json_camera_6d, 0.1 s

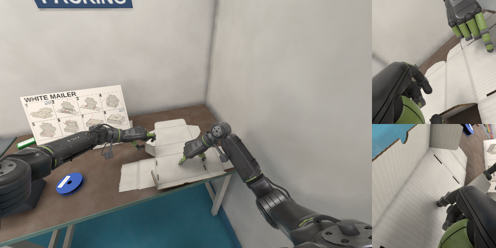R 28 174 677, -4 63 77, -98 14 -16, 68, tips 16 -9 122, 14 104 124, 6 44 74, -10 40 66, -22 39 60. L -180 100 699, 36 53 77, -84 54 2, 21, tips 17 -23 105, 17 -73 108, 7 -44 74, -10 -40 66, -22 -39 60. Base. Head -18 40. Camera 1428, 0 -77 -64
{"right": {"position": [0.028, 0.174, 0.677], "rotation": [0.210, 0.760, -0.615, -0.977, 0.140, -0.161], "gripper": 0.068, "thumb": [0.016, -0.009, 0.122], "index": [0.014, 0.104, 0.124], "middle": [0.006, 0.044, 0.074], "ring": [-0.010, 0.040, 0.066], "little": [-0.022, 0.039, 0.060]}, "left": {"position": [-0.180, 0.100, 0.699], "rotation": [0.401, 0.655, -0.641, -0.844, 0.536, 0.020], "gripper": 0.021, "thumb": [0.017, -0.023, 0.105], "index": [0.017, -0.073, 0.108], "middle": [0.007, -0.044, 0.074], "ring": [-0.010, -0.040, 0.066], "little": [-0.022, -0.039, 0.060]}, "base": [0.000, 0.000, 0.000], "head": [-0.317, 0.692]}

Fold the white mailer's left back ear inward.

{"right": {"position": [0.032, 0.191, 0.689], "rotation": [0.220, 0.744, -0.631, -0.975, 0.191, -0.115], "gripper": 0.053, "thumb": [0.018, -0.008, 0.122], "index": [0.019, 0.092, 0.127], "middle": [0.006, 0.044, 0.074], "ring": [-0.010, 0.040, 0.067], "little": [-0.021, 0.039, 0.060]}, "left": {"position": [-0.156, 0.098, 0.703], "rotation": [0.417, 0.642, -0.643, -0.800, 0.595, 0.075], "gripper": 0.015, "thumb": [0.019, -0.028, 0.105], "index": [0.017, -0.072, 0.108], "middle": [0.007, -0.044, 0.074], "ring": [-0.010, -0.040, 0.066], "little": [-0.021, -0.039, 0.060]}, "base": [0.000, 0.000, -0.002], "head": [-0.317, 0.692]}
